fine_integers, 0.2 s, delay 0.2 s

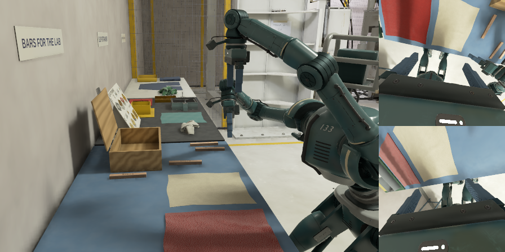R 374 -242 175, 4 50 -86, -20 -84 -50, 110. L 416 -22 403, 0 0 -100, 0 -100 0, 110. Base. Camera 663 1001 563, -9 -96 -28, -100 10 0
37354,-24214,17500,-25976,2752,182,11000,41612,-2163,40349,31404,10,28,11000,0,0,0

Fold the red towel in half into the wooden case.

36234,-20954,13063,-28714,2723,708,11000,41607,-2150,40317,31403,11,21,11000,-17,-2,0
